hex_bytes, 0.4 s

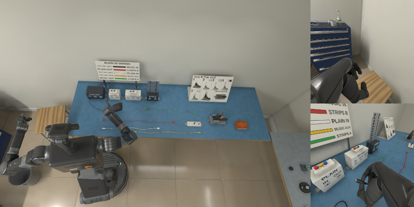R -290 1597 867, -22 84 49, 92 2 39, 0, tips 17 35 106, 19 55 108, 7 46 63, -10 43 56, -22 42 51. L -1061 1539 683, 9 77 64, 99 0 -13, 14, tips 17 -27 107, 17 -68 108, 6 -43 74, -10 -40 66, -21 -39 60. Base. Camera 1710, 5 87 49, 100 -5 0

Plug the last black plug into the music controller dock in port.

6E8C149C75F27B7B16FFF80D8177F58037F37FF800800800800800800800800800800800800800800800DB9800800800800800800800800800800800800800800800800800800
